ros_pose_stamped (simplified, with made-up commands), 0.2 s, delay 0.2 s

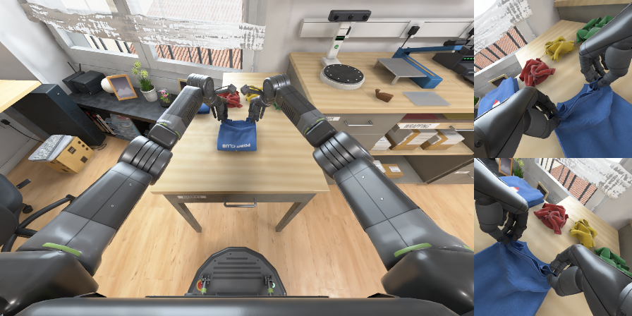R 695 -70 829, -16 15 -98, 98 17 -13, 0, tips 16 44 122, 21 57 125, 4 55 124, -12 53 122, -27 55 109. L 696 60 830, -16 -15 -98, -98 17 13, 0, tips 16 -43 122, 20 -59 125, 4 -58 124, -12 -55 122, -28 -57 109. Base. Head 0 49. Camera 114 0 1324, 59 0 -81, 0 -100 0
right_pose: {position: {x: 0.6947, y: -0.0700, z: 0.8293}, orientation: {x: -0.643, y: -0.758, z: -0.005, w: 0.109}}
right_gripper: {position: 0.0000}
right_thumb: {thumb_x: 0.0156, thumb_y: 0.0440, thumb_z: 0.1217}
right_index: {index_x: 0.0210, index_y: 0.0572, index_z: 0.1249}
right_middle: {middle_x: 0.0043, middle_y: 0.0547, middle_z: 0.1241}
right_ring: {ring_x: -0.0124, ring_y: 0.0529, ring_z: 0.1219}
right_little: {little_x: -0.0271, little_y: 0.0546, little_z: 0.1092}
left_pose: {position: {x: 0.6963, y: 0.0601, z: 0.8302}, orientation: {x: 0.643, y: -0.758, z: 0.006, w: 0.110}}
left_gripper: {position: 0.0002}
left_thumb: {thumb_x: 0.0156, thumb_y: -0.0431, thumb_z: 0.1219}
left_index: {index_x: 0.0204, index_y: -0.0587, index_z: 0.1249}
left_middle: {middle_x: 0.0037, middle_y: -0.0580, middle_z: 0.1241}
left_ring: {ring_x: -0.0122, ring_y: -0.0550, ring_z: 0.1216}
left_little: {little_x: -0.0280, little_y: -0.0571, little_z: 0.1092}
base: {forward: 0.0000, left: 0.0000, turn_left: 0.000}
head: {pan: 0.001, tilt: 0.850}

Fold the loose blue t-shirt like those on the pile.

right_pose: {position: {x: 0.7060, y: -0.0723, z: 0.8189}, orientation: {x: -0.643, y: -0.757, z: 0.008, w: 0.119}}
right_gripper: {position: 0.0001}
right_thumb: {thumb_x: 0.0170, thumb_y: 0.0525, thumb_z: 0.1184}
right_index: {index_x: 0.0203, index_y: 0.0501, index_z: 0.1227}
right_middle: {middle_x: 0.0044, middle_y: 0.0532, middle_z: 0.1231}
right_ring: {ring_x: -0.0124, ring_y: 0.0528, ring_z: 0.1219}
right_little: {little_x: -0.0270, little_y: 0.0546, little_z: 0.1093}
left_pose: {position: {x: 0.7098, y: 0.0569, z: 0.8195}, orientation: {x: 0.643, y: -0.756, z: -0.007, w: 0.122}}
left_gripper: {position: 0.0000}
left_thumb: {thumb_x: 0.0171, thumb_y: -0.0523, thumb_z: 0.1186}
left_index: {index_x: 0.0201, index_y: -0.0504, index_z: 0.1221}
left_middle: {middle_x: 0.0039, middle_y: -0.0561, middle_z: 0.1233}
left_ring: {ring_x: -0.0122, ring_y: -0.0556, ring_z: 0.1216}
